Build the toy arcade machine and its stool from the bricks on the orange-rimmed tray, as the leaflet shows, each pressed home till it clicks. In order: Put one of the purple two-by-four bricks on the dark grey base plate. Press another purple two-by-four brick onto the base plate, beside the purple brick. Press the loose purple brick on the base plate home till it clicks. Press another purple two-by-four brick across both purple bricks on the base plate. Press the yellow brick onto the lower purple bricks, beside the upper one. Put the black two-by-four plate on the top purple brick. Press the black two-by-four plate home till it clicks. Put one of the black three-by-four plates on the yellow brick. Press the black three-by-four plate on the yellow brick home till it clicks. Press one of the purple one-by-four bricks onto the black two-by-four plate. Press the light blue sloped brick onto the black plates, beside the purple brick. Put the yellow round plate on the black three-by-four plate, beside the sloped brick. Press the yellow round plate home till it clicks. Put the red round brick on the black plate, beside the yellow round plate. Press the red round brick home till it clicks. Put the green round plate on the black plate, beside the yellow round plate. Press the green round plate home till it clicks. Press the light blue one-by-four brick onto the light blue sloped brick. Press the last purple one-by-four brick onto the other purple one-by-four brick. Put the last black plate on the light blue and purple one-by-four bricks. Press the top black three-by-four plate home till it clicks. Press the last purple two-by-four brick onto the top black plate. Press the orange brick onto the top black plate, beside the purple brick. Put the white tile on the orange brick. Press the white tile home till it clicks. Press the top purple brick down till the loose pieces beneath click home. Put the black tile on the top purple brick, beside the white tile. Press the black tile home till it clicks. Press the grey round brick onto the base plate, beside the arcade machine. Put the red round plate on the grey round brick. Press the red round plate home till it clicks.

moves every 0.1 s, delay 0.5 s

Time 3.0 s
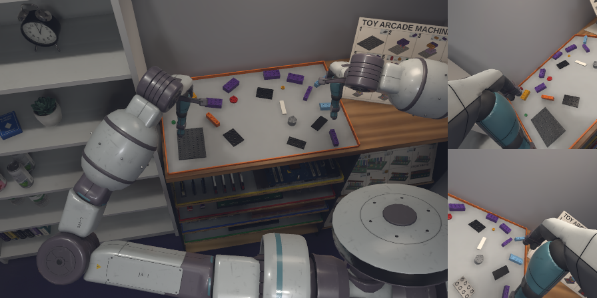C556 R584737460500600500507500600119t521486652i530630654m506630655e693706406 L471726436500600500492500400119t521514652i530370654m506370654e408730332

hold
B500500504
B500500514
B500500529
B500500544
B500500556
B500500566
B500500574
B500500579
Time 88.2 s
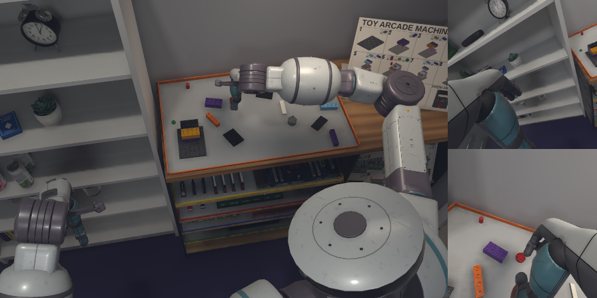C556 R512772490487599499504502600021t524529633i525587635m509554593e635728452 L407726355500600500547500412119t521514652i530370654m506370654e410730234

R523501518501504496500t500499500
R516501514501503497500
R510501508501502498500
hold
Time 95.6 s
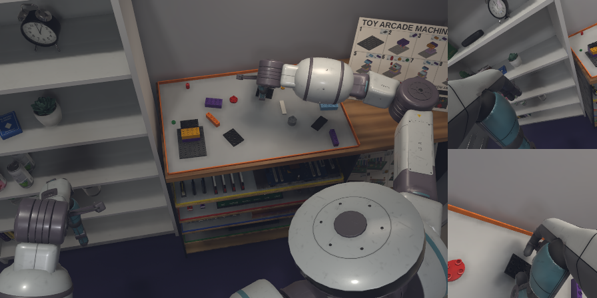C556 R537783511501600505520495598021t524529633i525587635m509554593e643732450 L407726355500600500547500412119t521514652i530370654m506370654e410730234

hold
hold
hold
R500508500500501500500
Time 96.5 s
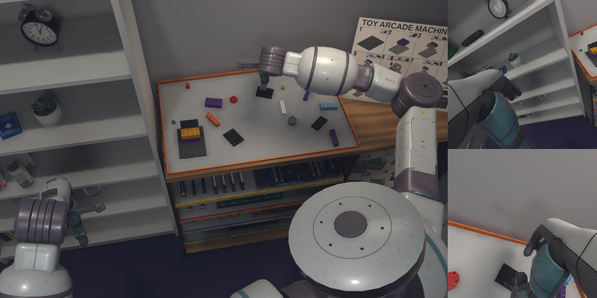C556 R537773512501600505520495598021t524529633i525587635m509554593e643728450 L407726355500600500547500412119t521514652i530370654m506370654e410730234

R500518499
R500515500
R500510500
R500508500
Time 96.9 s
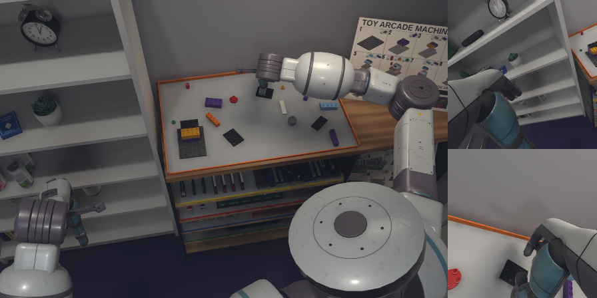C556 R537782512501600505523495597021t524529633i525587635m509554593e642731450 L407726355500600500547500412119t521514652i530370654m506370654e410730234

hold
hold
hold
Rt500502500i500499500
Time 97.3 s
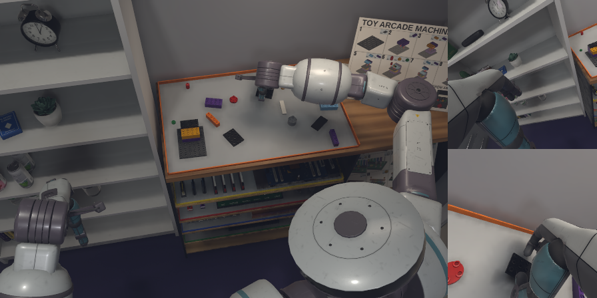C556 R537789512501600505524495597021t524529633i525587635m509554593e642734450 L407726355500600500547500412119t521514652i530370654m506370654e410730234

Rt500505500i500496500
hold
Ri500496500
Rt500500499i500499499m500500499
R500501500t500502499i500497499m500500497
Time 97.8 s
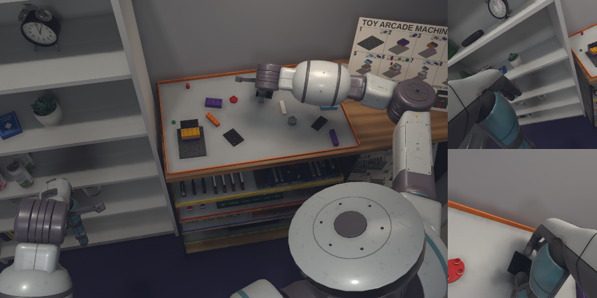C556 R537791512501600505524495597021t524529633i525587635m509554593e642735450 L407726355500600500547500412119t521514652i530370654m506370654e410730234

R500502500t500503498i500496498m500499496
Ri500497499m500500496
Rt500505499i500497500m500500496
Ri500497500m500500496
Rm500500496
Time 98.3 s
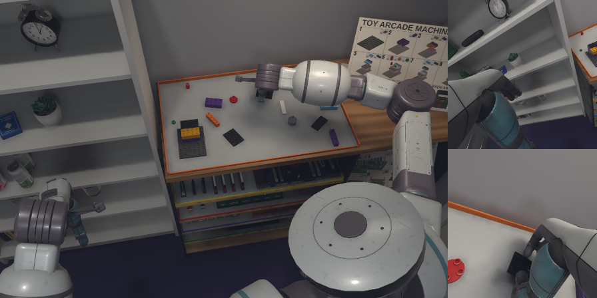C556 R537790512501600505524495597018t524531633i525585635m509554593e642735450 L407726355500600500547500412119t521514652i530370654m506370654e410730234

Rt500504499i500498500m500500496
R500501500i500498500m500500496
Rt500503499i500498500m500500496
Rt500503499i500498500m500500496
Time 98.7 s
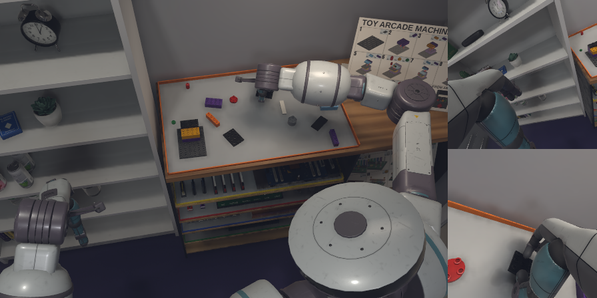C556 R537791512501600505524495597013t524534632i526581633m509554587e642735450 L407726355500600500547500412119t521514652i530370654m506370654e410730234

Rt500503499i500498500m500501497
R500501501t500503499i500498500
Rt500503500m500501499
R500501500t501504500i500498501
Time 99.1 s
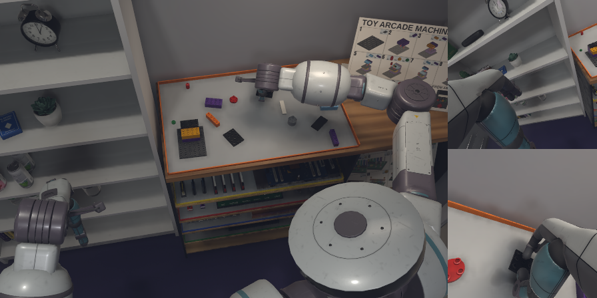C556 R537791512501600505524495597009t524537632i526578633m509554582e642735450 L407726355500600500547500412119t521514652i530370654m506370654e410730234

R500502500
Rt501504499i500498500
R500501501t500504499i500498500
hold
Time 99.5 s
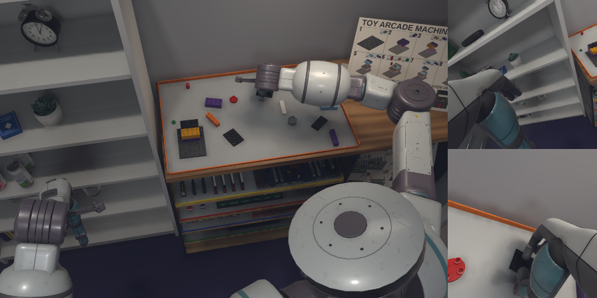C556 R537791512501600505524495597007t524538632i527576633m509555579e642735450 L407726355500600500547500412119t521514652i530370654m506370654e410730234

Rt500504499i500498500
Rt501504499
Rt501504499
Rt501504499i500498501
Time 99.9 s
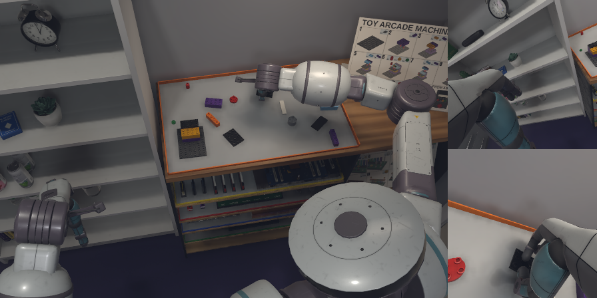C556 R537791511501600505523495597004t524540632i527574633m509556578e642735450 L407726355500600500547500412119t521514652i530370654m506370654e410730234

hold
Rt501502499i500500501m500500501
Rt500496500i499507501m500499506
Rt500490501i498515502m500498510
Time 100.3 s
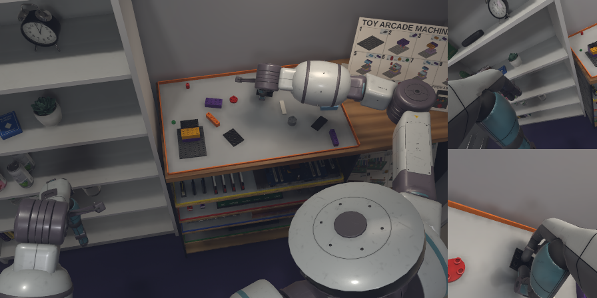C556 R537791512501600505524495597001t524542632i527572633m509556578e642735450 L407726355500600500547500412119t521514652i530370654m506370654e410730234

Rt500486503i498516502m500500508
R500501500i498514502m500501508
Rt500495500i499510501m500500506
Ri499508501
Rt500500498i499506501
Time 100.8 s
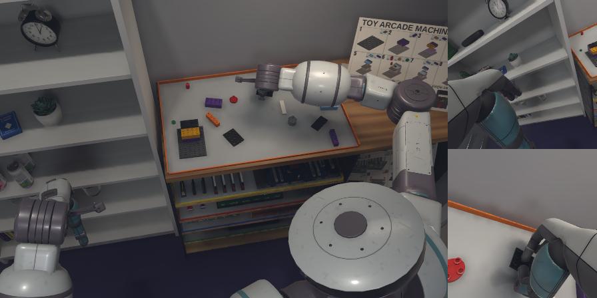C556 R537791512501600505524495597005t524539633i527576633m509554584e642735450 L407726355500600500547500412119t521514652i530370654m506370654e410730234

R500498501
R501492501i499503502
R500482501500501500500i499501501
R500473500i500496500
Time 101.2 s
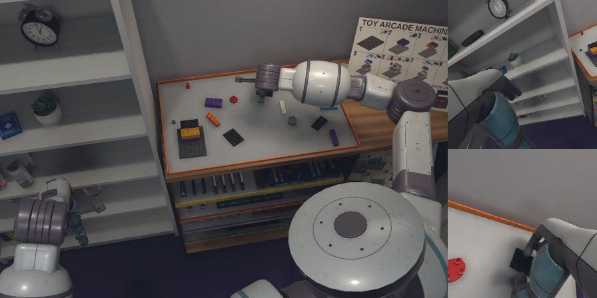C556 R537791512501600505523495597022t524529634i525589634m509554593e642735450 L407726355500600500547500412119t521514652i530370654m506370654e410730234

R499469499i501495499e500485499
R500471500
R500476500
R500485500
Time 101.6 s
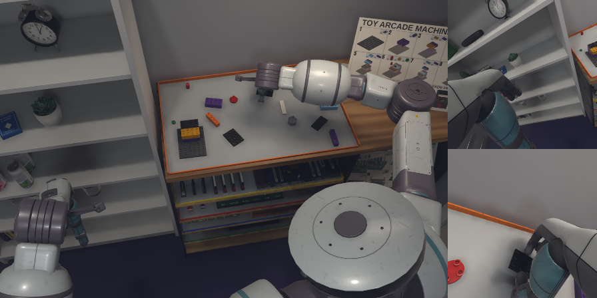C556 R537787512501600505524495597024t524529633i524593636m509554593e642734450 L408726355500600500547500412119t521514652i530370654m506370654e410730234

R500490500
hold
R500499500
hold
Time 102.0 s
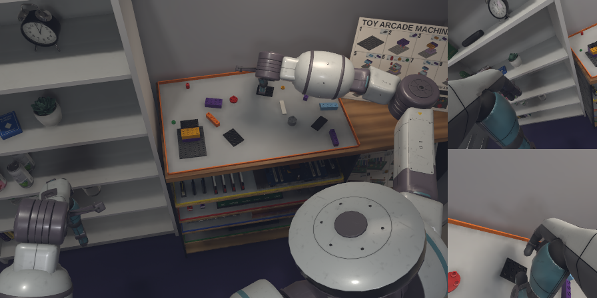C556 R537776512501600505524495597021t524529633i525588635m509554593e642729450 L407726355500600500547500412119t521514652i530370654m506370654e410730234

hold
R500508503500499500500
R501516505500498500500
R502524506500497500500
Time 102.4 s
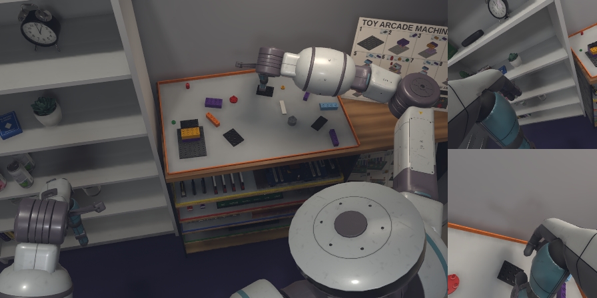C556 R537773512501600505524495597021t524529633i525588635m509554593e642728450 L407726355500600500547500412119t521514652i530370654m506370654e410730234

R501526506500497500500e503509500
R501526504e502508500
R500522503e502507500
R500518501
R500516500
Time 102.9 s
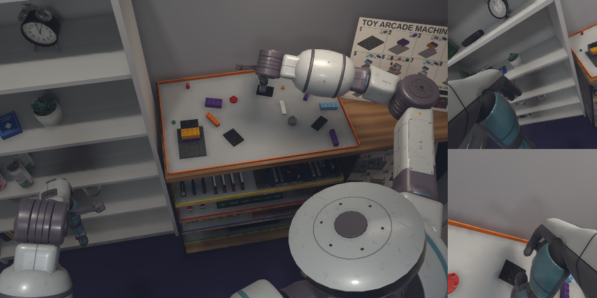C556 R537779513501600505522495597021t524529633i525588635m509554593e642731450 L407726355500600500547500412119t521514652i530370654m506370654e410730234

R500511500
R501508500
hold
R500501500
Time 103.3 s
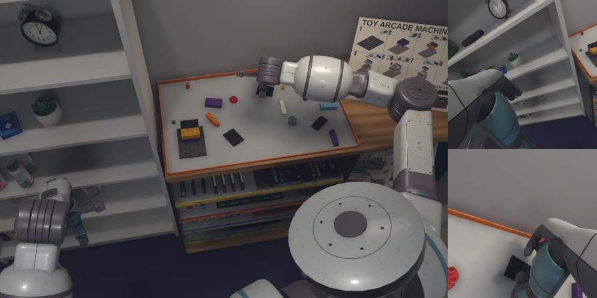C556 R537788515501600505520495598021t524529633i525588635m509554593e643734450 L407726355500600500547500412119t521514652i530370654m506370654e410730234

hold
Rt500498501
Rt500501500i500498499m500500499
Rt500503500i500495499m500499496
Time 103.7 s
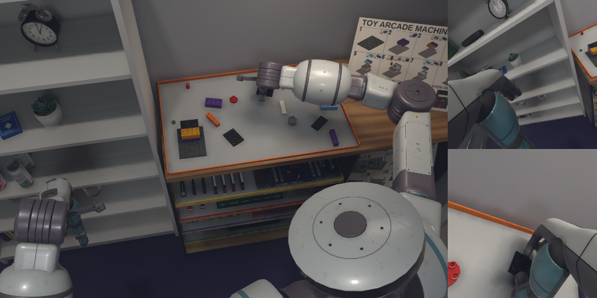C556 R538791514501600505520495598021t524529633i525588635m509554593e643736450 L407726355500600500547500412119t521514652i530370654m506370654e410730234

hold
Rt500503499i500496499m500500496
Rt500504499m500500496
Ri500495499m500500496
Rm500500496
Ri501495499m500500496
hold
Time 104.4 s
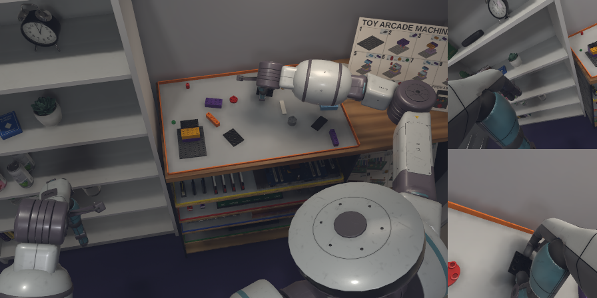C556 R537791515501600505520495598018t524530633i525586635m509553589e643736450 L407726355500600500547500412119t521514652i530370654m506370654e410730234

Rm500500496
hold
hold
R500497500m500502498
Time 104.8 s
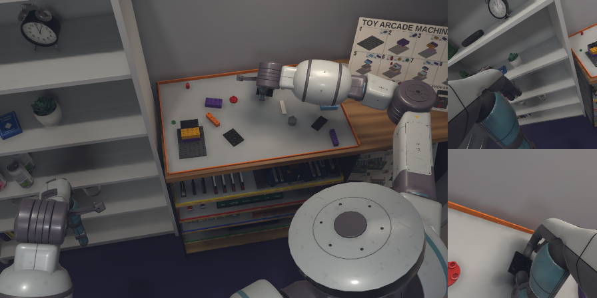C556 R537791515501600505520495598018t524531633i525586635m509554584e643736450 L407726355500600500547500412119t521514652i530370654m506370654e410730234

R500494500
R500491500
R500490500
R499490499
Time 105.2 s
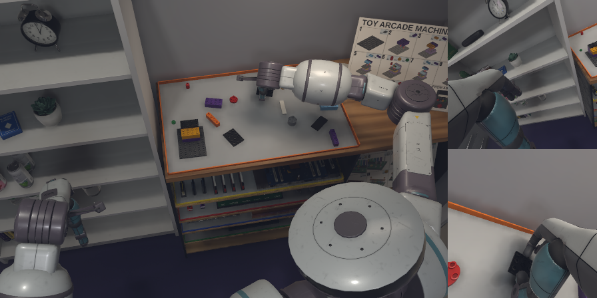C556 R537791515501600505521495598018t524531633i525586635m509554580e643736450 L407726355500600500547500412119t521514652i530370654m506370654e410730234

R496491497500499500500
R490491491500498500500
R482490484500497500500
R472489475500496500500e484492503
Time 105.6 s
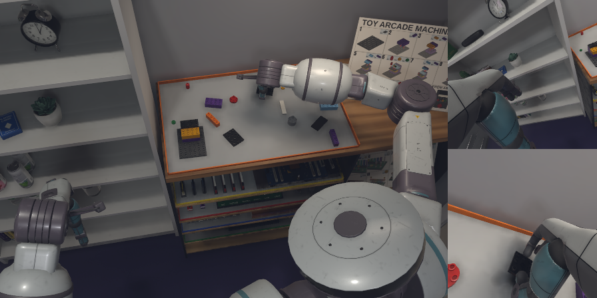C556 R537788515501600505520495598019t524531633i526586635m509556579e643735450 L407726355500600500547500412119t521514652i530370654m506370654e410730234

R465489469500495500500e478491504
R461489465500494500500e475492504
R459491463500494500500e472494504
R459491462500494500500e468495504
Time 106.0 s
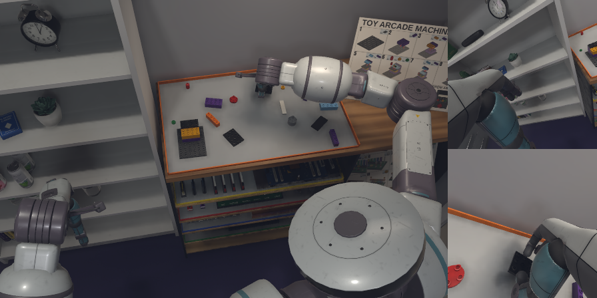C556 R534784511501600505518495598019t524531633i526586635m509556579e641733451 L408726355500600500547500412119t521514652i530370654m506370654e410730234

R459492462499494499500e467495503
R458492462499494500500e466495502
R458490463500494500500e466494501
R458493462500493500500e463494500
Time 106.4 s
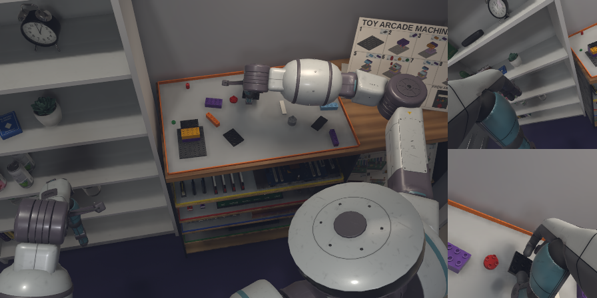C556 R519780498500600506511494599019t524531633i526586635m509556579e631730452 L407726355500600500547500412119t521514652i530370654m506370654e410730234

R458491462500493500500e464494499
R458491462499494500500e463494498
R459493463499494500500e460494496
R460494465500494500500e462495495
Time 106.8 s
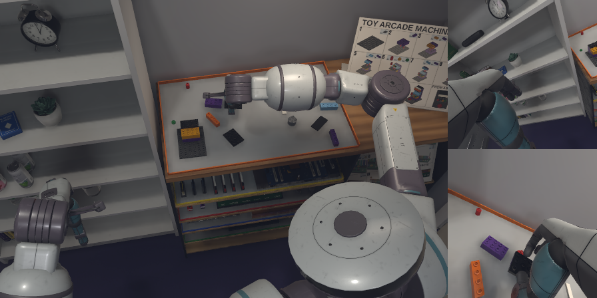C556 R502777483500600505502495600019t524531633i526586635m509556579e618728454 L407726355500600500547500412119t521514652i530370654m506370654e410730234

R464494467500494501500e465495494
R470499471500495501500
R476501478500496501500
R483504485
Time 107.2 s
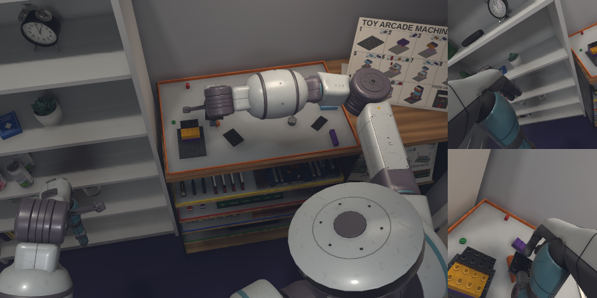C556 R485774468500600505493495600019t524531633i526586635m509556579e602726453 L408726355500600500547500412119t521514652i530370654m506370654e410730234

R490505491500499500500
R495504496500499500500
hold
hold
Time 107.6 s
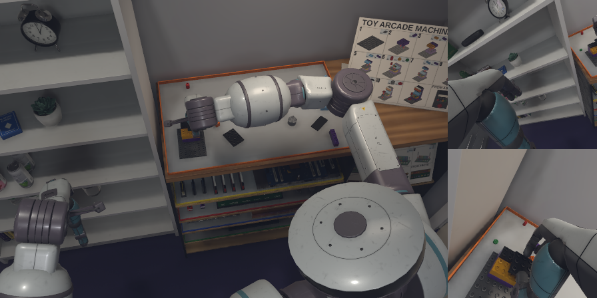C556 R472773457499600505486495599019t524531633i526586635m509556579e590725451 L407726355500600500547500412119t521514652i530370654m506370654e410730234

hold
R500505500
R500509501
R500510501
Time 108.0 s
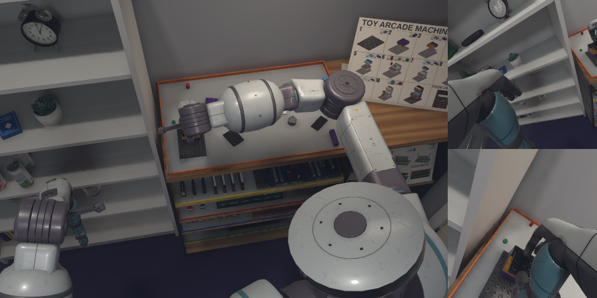C556 R469774455499600505485495599019t524531633i526586635m509556579e587726451 L407726355500600500547500412119t521514652i530370654m506370654e410730234

R499508501
R499506500e500500500
R499505500
R500503501
R501504501
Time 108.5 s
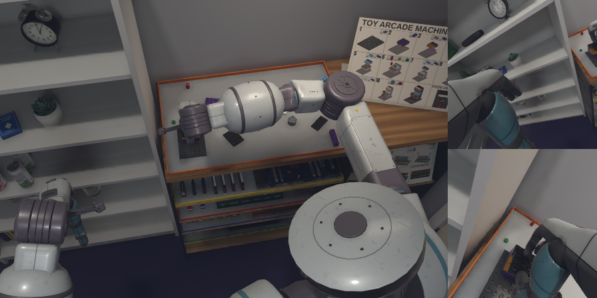C556 R469776455499600505485495599019t524531633i526586635m509556579e587727451 L407726355500600500547500412119t521514652i530370654m506370654e410730234

R501504501
R501504501
hold
R501503500
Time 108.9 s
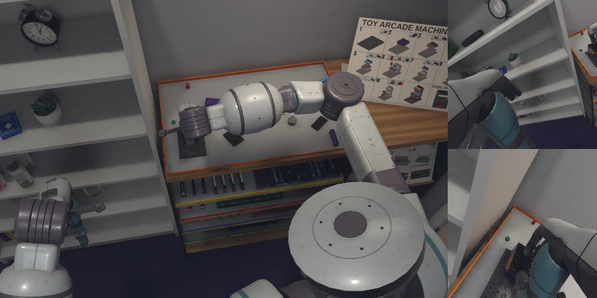C556 R469778455499600505485495599019t524531633i526586635m509556579e587728451 L407726355500600500547500412119t521514652i530370654m506370654e410730234

hold
R500503501
hold
R500503502
